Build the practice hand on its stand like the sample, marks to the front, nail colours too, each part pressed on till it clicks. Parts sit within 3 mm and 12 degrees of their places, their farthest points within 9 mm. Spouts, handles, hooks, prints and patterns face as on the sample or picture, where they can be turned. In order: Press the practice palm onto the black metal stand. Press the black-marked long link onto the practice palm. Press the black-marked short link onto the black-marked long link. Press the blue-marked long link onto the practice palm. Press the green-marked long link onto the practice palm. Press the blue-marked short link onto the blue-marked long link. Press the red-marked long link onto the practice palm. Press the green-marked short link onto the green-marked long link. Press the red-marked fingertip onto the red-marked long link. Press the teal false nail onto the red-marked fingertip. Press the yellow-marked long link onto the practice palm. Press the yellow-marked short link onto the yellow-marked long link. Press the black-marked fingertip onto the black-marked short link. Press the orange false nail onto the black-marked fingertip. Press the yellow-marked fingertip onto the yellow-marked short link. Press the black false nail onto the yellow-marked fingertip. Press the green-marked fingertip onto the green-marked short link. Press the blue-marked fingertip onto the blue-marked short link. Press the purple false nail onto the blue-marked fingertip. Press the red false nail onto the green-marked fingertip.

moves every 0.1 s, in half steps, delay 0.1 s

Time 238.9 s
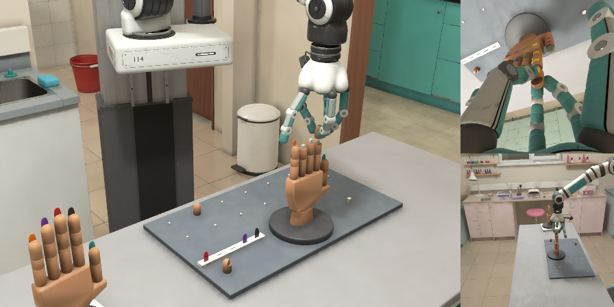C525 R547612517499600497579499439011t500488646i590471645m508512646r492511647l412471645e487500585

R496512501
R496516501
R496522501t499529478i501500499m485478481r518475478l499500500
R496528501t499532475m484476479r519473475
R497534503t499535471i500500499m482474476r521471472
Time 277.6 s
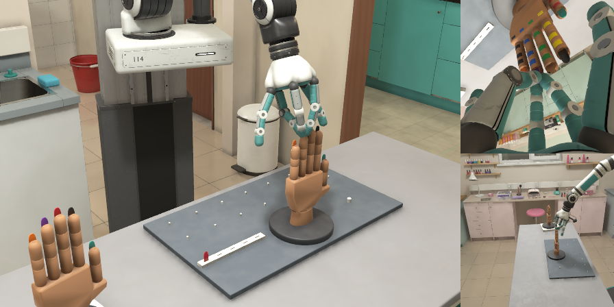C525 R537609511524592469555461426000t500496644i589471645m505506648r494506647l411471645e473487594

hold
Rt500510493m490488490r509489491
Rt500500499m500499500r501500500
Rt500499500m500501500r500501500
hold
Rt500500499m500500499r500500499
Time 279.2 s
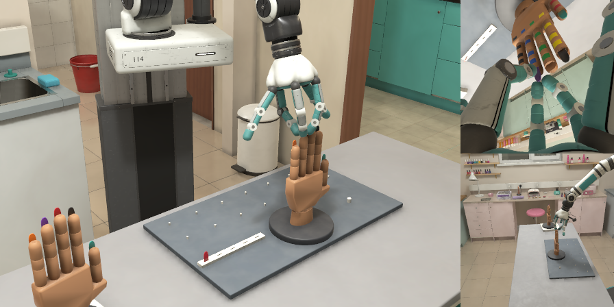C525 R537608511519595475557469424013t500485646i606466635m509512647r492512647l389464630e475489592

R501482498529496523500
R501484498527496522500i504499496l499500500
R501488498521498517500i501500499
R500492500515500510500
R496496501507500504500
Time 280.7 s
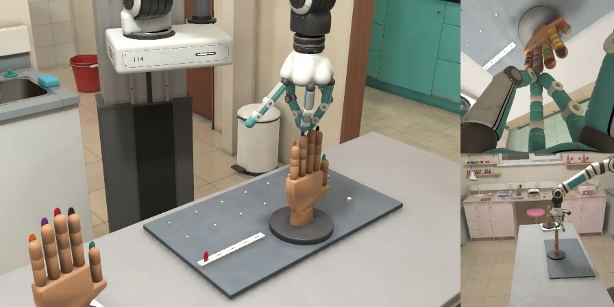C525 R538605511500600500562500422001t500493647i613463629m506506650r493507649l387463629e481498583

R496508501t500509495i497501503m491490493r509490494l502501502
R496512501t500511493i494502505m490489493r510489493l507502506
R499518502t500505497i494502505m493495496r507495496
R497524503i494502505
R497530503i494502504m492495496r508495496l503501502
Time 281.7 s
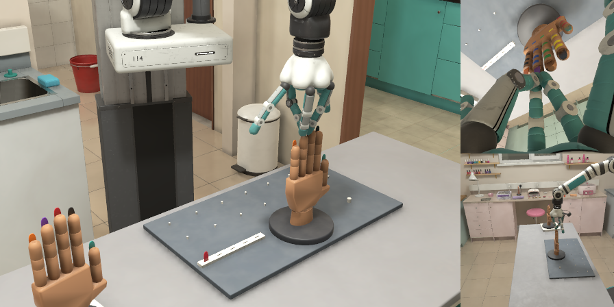C525 R538607511500600499562499422000t500499643i602467638m506506651r493505650l398467638e482499583

R497518503t500501499i499500500m497497498r503497498l499500500
R498508501500500500500t500499500m500499499r501499499l498499499
R498502501t500498500i501500499m501500497r500500497
R496494501r500500497
R491486496t500498501m501501498r500501498
R481478491498500499500t500496501i502500499m502503499r498504499l499500499
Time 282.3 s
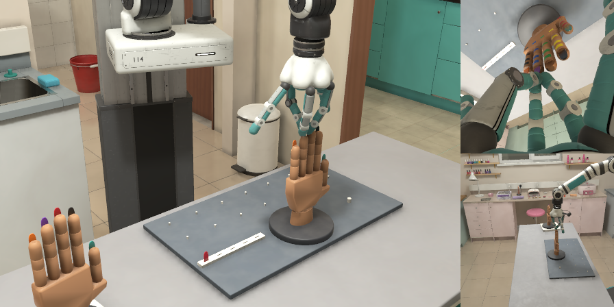C525 R538606510500600499562499422000t500497643i602467638m508507649r492505648l396466637e481498583

R458484476495500495500t500490502i506498496m502505499r498506499l495499496
R433502463492500494500t500486502i507498495m503507498r497508498l493498494
R415530449492500492500t500485502i507497494m504509499r496509499l493498494
R407554441490500493500t500486502i505498495m505509500r494510500
R402572438490498493500t500491501i504499497m505507500
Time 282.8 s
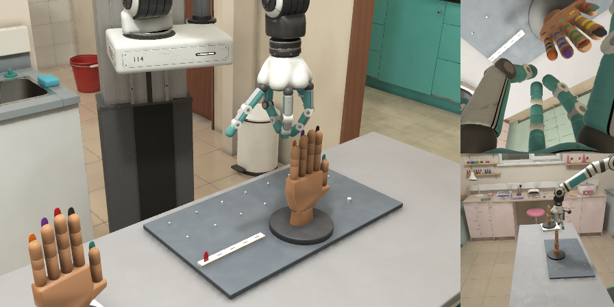C525 R523609500505600493562491422020t500482646i609465632m511515647r489514646l390464631e473496580

R402578438490498493500i503499498m503504500l498500498
R402582440489500491500r499502500
R405580442489500491500
R415580447490500493500
R430578457490500494500
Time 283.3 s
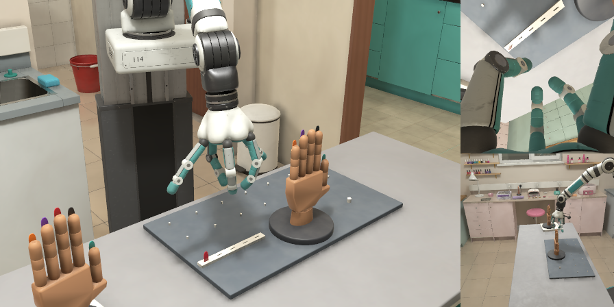C525 R497631483513598485562480424033t500475646i613463629m515520647r485520647l387464629e463506566

R456570475
R480558489
R493538498
R498520501
hold
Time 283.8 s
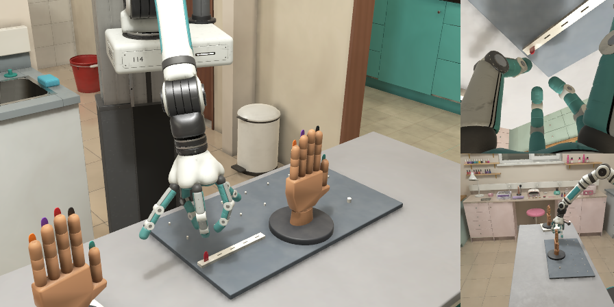C525 R489647478515597482561476425034t500475646i613463629m515520647r485520647l387464629e462514560

hold
hold
R499506502t500503500m498497500r502497500
R499516502t500505500m497496500r503496500
R499528502m497496500r503496500
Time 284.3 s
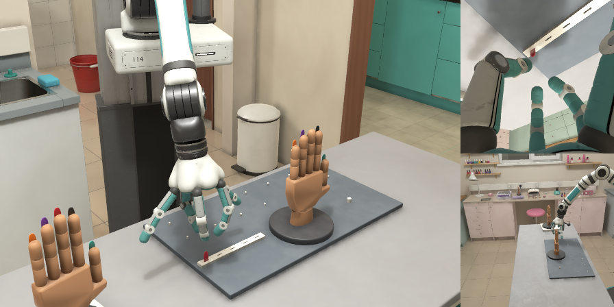C525 R489649478515597481561476425029t500478646i613463629m513518647r487518647l387464629e462515559

R499534502t500505500m497496500r503496500
R499540502t500505500m497496500r503496500
R499540502t500505500m497496500r503496500
R498530501t500505500m496495500r504495500
R498518501t500505500m496495500r504495500
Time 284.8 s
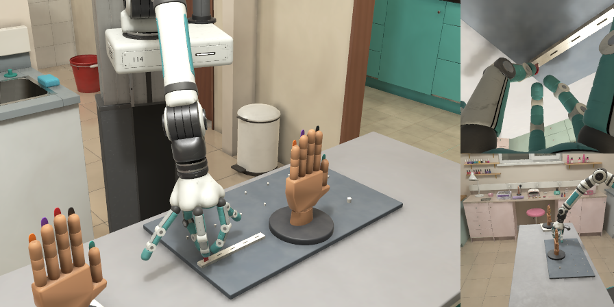C525 R489659478515597481561476425015t500485647i613463629m509512647r491513647l387464629e463522555

R497510503t500505500m496495499r504495499
R499504502t500505500m496495499r504495499
Rt500505500m496495500r504495500
R498498501t500505500m495495502r505495502
Rm495495501r505495501
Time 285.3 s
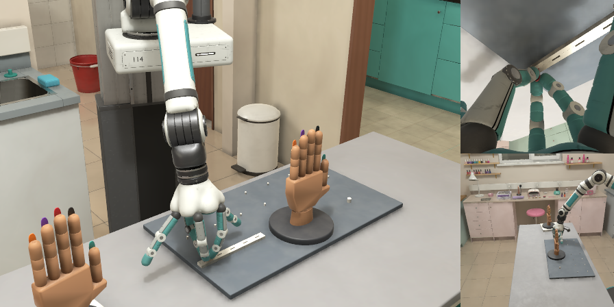C525 R489661478515597481561476425002t500492647i613463629m507507649r493507649l387464629e463523555

Rt500513491i499500501m490488489r510488489l503500503
Rt500526479i496501504m482478476r517478476l505501504
Rt500534466i493502506m478472465r522472465l506502505
R499496502t500532470i493503506m479473469r522473469l506502505
R499488502t500530472i494502505m479471469r522471469l506502505
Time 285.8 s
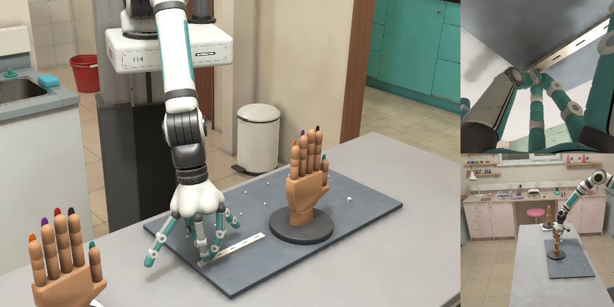C525 R489661478515597481561476425000t500497643i607465635m505507648r494507648l393465634e463523555

R499474502t500529474i494502505r522470469l506502505
R499444502i494502504l506502504
R504416505499500498500i495502504m478470469l506502504
R524396520497500497500l507502504
R546388537495500497500i496501502l507502504
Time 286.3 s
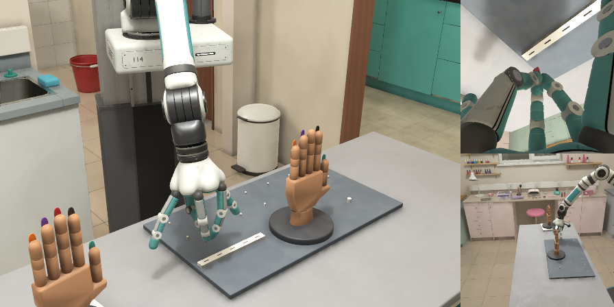C525 R491644480516597480561474425000t500497643i600468640m505507648r494507648l402468640e462511562

R572384557495500495500t500528475i499500500l507502504
R590384570494500493500l506502503
R600384576492500492500i497501501l505502502
R603386577492500492500i495502503
R601396578492500492500
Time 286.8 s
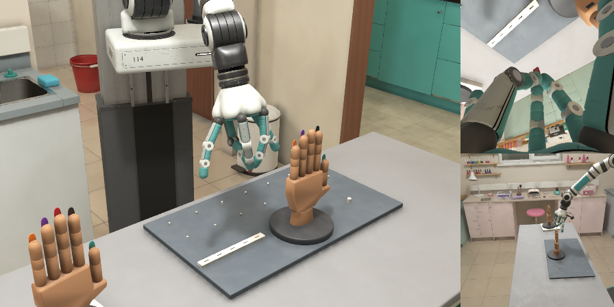C525 R516612498521594472559465427000t500497643i595469642m505507648r494507648l411471645e467489586

R598410576492500492500i495502503
R593442572492500492500
R582474562493500491500
R554502543496500495500
R527512524
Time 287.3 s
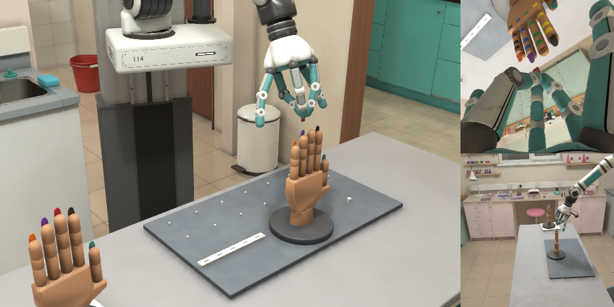C525 R540599515526590466556457430000t500497643i591471645m505507648r494507648l411471645e470483600

R509510510499500498500
hold
hold
hold
R498506501505504503500
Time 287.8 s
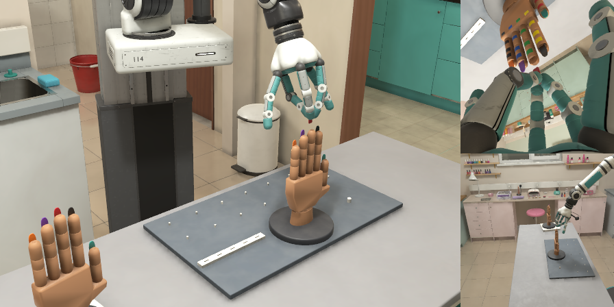C525 R541601516527590465556456430000t500497643i591471645m505507648r494507648l411471645e471484600

R498514501508508506500
R500516500506506507500
R498512501
R498510499
R499506498m477471468r523470468
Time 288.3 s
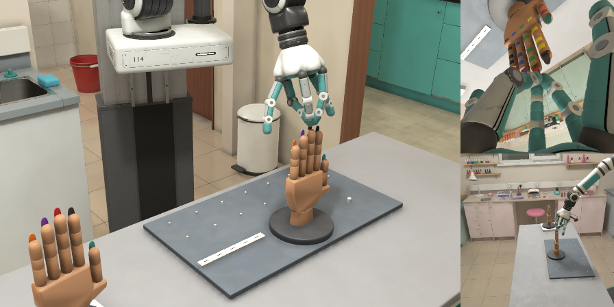C525 R541605515522592468555461426000t500497643i591471645m505507648r494507648l411471645e474486597

R499504498
R498504501
R496506501
R496506501
hold
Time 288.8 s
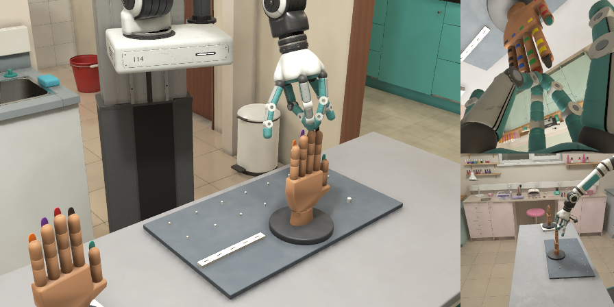C525 R542607515522592468555461426000t500497643i591471645m505507648r494507648l411471645e475487596

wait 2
Rt500515489m487483486r513483486
Rt500499500m500499500r500499500
Rm500501500r500501500
hold
Rt500500499m500500499r500500499
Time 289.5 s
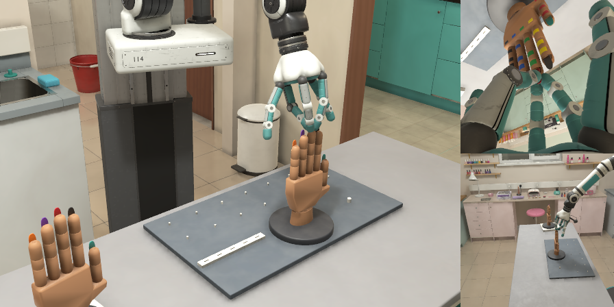C525 R542607515522592468555461426002t500495644i591471645m507509649r493509649l411471645e475487596

Ri501500499m500500499r500500499l498499499
Rt500495500i503499499m502503499r498503499l497499499
Rt500491502i512496493m502503499r498503499l489496494
Rt500490503i513495492r499502499l487496492
Rt500495502i511496492m501501499l487496492
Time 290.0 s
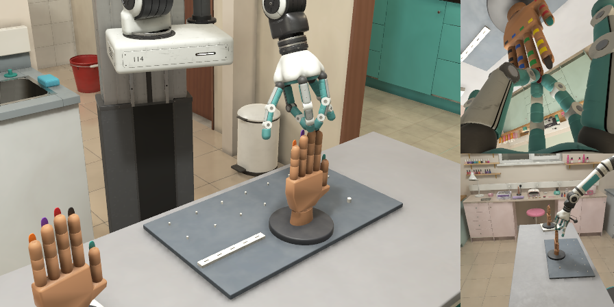C525 R542607515522592468555461426010t500488645i597469641m508511647r491511647l405469642e475487596

Rt500499501i509497493l489496492
R498494501505500503500i508497493l492497494
R499490498513500509500i507498494l493498494
R501486496521498515500l495498496
R501482496526496520500i503499497l496499497
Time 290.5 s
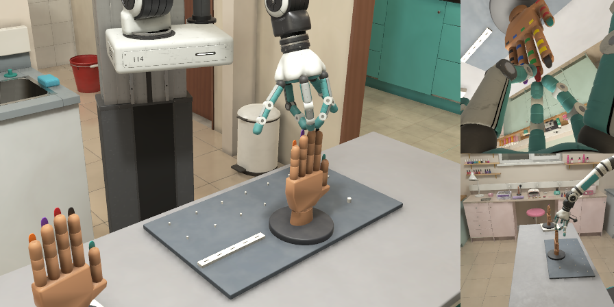C525 R542606515518595474557469424013t500486646i610464631m509511646r491512647l390464631e476489594

R501480498531494522500
R501484498529496521500
R501488498521498517500
R500492500513498511500
hold
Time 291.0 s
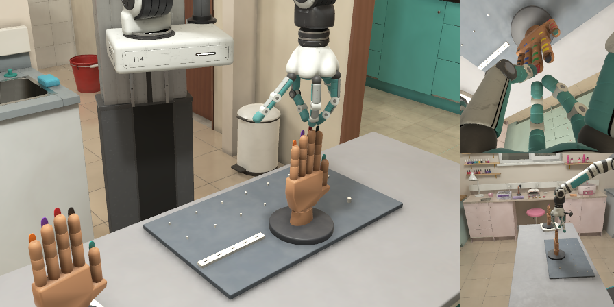C525 R542603514501600498562498422013t500486646i613463629m509511646r491512647l387463629e482497586

R496498501502500499500
R496498501
hold
Rt500503500m498498500r503497499
Rt500504500m497496500r504495499
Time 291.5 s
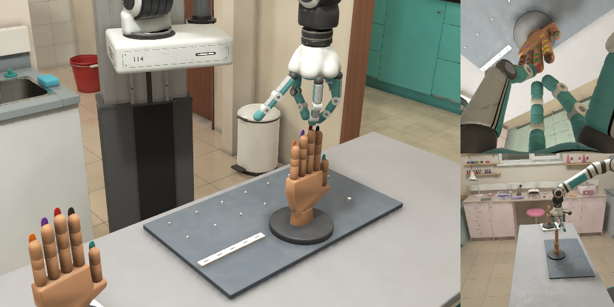C525 R542602514500600500562500422013t500486646i613463629m509511646r491512647l387463629e482497585

Rt500505500
Rt500505500m497496500r503496500
Rt500505500m496496500r504495502
Rt500505500m495495502r505495502
Rt500502499m495495500r505495499
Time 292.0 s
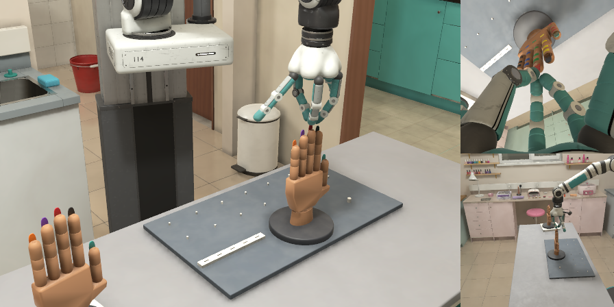C525 R542603514500600500562500422001t500493647i613463629m507507648r494507650l387463629e482497585

Rt500509495i497501503m492491493r509490493l502501502
R496500501t500517489i495502505m487485487r514483488l505501504
Rt500512493i494502505m490491492r511489493l507502506
R498502501t500504498i494502505m494496497r506495497l506502505
R499506502t500502499i494502505m495497498r505496497l506502505
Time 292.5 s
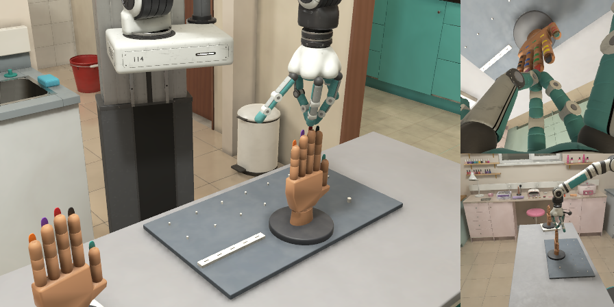C525 R542603514500600500562500422000t500495646i608465634m506505649r494504650l392465634e483497585

R497510503i494502505m495497497l506502505
R496516501i495502504r505497497l504501503
R496522501t500504497i499500500m494495495r507496496l499500499
R497528503i502499498l496499496
R497530503t500502499m493494496r508494496l493498495
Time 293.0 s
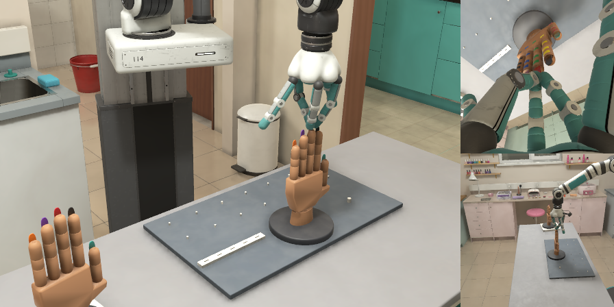C525 R542605514501600499562499422000t500498644i601467639m506506649r494504650l399467639e483498584

hold
Ri502500499l494498495
hold
Rt500503499i499500500m493492494r509492494
R496522501t500499500i499500500m495494495r507494495l496499497
R496512501500500500500t500484504i504499497m504506499r498507499
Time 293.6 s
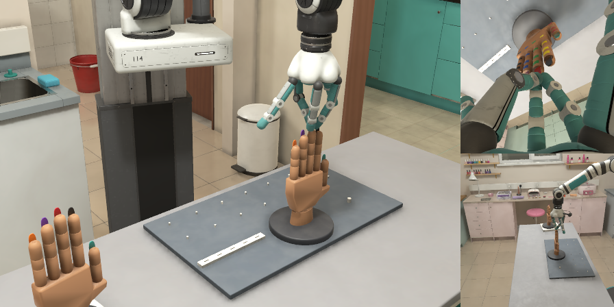C525 R542605514501600499562499422000t500499643i604466637m506507649r493506651l395466636e483498584

R498504501t500470504i508498494m513519499r489520499l493498494
R498496501t500468504i508497494m515523499r485525497l494498494
R496484501t500474501m514520499r486521498l496499496
R493474504t500487500r491513498l497499497
R482462511497500497500i501500499r496506499
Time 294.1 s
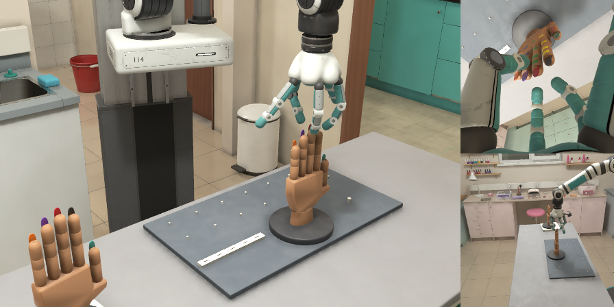C525 R542604514501600499562499422053t500464647i612464630m520528647r480527648l391465632e482497586

R464446520494500493500t500499500
R442444531490500493500
R426460539487500491500i502499498l497499497
R433480535490500493500
R455492523495500495500
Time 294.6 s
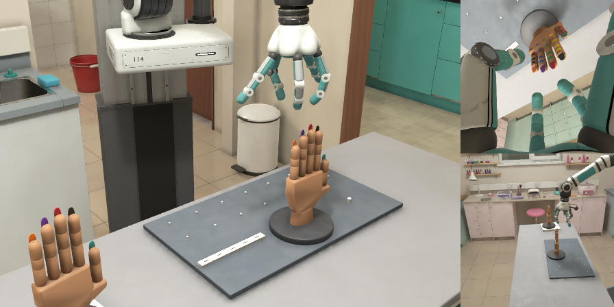C525 R529593521508599491562488422061t500461647i611464631m523531647r478531647l389464631e468483600

R478500510498500499500i501500499
R493500504
hold
hold
Ri502499498
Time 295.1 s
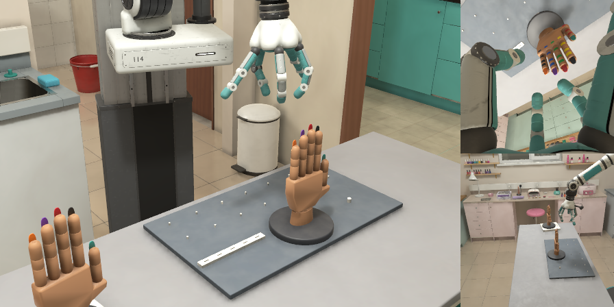C525 R526593523509599489562486423061t500461647i611464631m523531647r478531647l388464630e466482602

hold
hold
Ri501500499
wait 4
Ri502499498
hold
hold
hold
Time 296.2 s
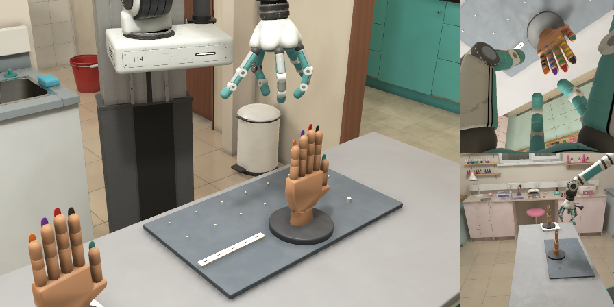C525 R526593523509599489562486423061t500461647i613463629m523531647r478531647l388464630e466482602

hold
hold
hold
hold
hold
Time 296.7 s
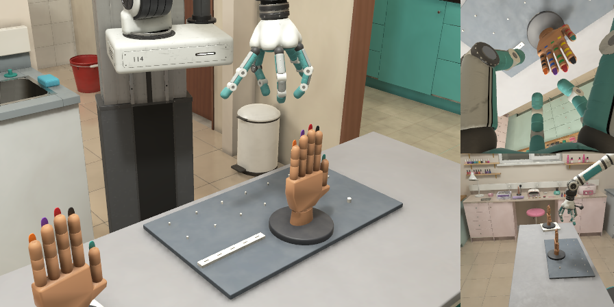C525 R526593523509599489562486423061t500461647i613463629m523531647r478531647l388464630e466482602

done
